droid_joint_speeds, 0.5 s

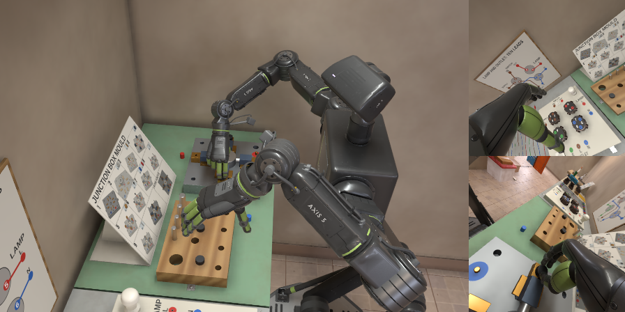R joints 100 61 -115 107 -56 50 117, 405 -198 96, 0 0 -100, -1 100 0, 12, tips 13 35 122, 23 61 124, 6 64 124, -10 42 58, -22 41 52. L joints 13 114 30 102 112 -89 24, 352 390 471, 0 0 -100, -100 0 0, 96, tips 15 12 123, 21 -106 124, 4 -106 125, -13 -107 122, -28 -104 102. Torso joints 421. Base. Camera 278 1019 1173, 6 -77 -63, -99 -10 3

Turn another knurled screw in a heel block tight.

[-0.09, -0.15, 0.12, -0.21, 0.17, 0.36, -0.56, 0.59, 0.000, -0.021, 0.002, 0.002, 0.011, 0.001, 0.000, 0.008, 0.002, 0.000, -0.004, 0.013, 0.000, -0.004, 0.011, 0.00, 0.00, 0.00, 0.00, 0.00, 0.00, 0.00, 0.00, 0.000, 0.000, 0.000, 0.000, 0.000, 0.000, 0.000, 0.000, 0.000, 0.000, 0.000, 0.000, 0.000, 0.000, 0.000, 0.000, 0.000, 0.000, 0.000]
